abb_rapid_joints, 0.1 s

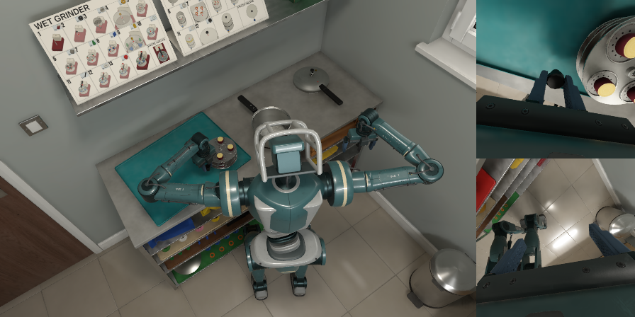R joints 34 104 -15 132 -68 97 -143, 275 -367 194, 0 0 -100, 0 -100 0, 110. L joints 85 84 -83 131 92 -92 89, 318 329 92, -1 -1 -100, 67 -74 0, 28. Torso joints 355. Base. Camera -614 140 1498, 57 2 -82, -7 -100 -7
T_ROB_R: MoveAbsJ [34.2,103.8,-14.8,131.5,-68.0,97.0,-142.9], vmax, fine, tool0;
T_ROB_R: g_MoveTo 110.0;
T_ROB_L: MoveAbsJ [85.3,84.3,-82.9,131.2,91.9,-92.1,89.3], vmax, fine, tool0;
T_ROB_L: g_MoveTo 28.4;
Set_torso [354.9];
Set_base [0.0,0.0,0.0];

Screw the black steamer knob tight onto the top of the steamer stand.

T_ROB_L: MoveAbsJ [94.4,74.9,-86.0,124.3,96.3,-96.2,92.1], vmax, fine, tool0;
T_ROB_L: g_MoveTo 0.0;
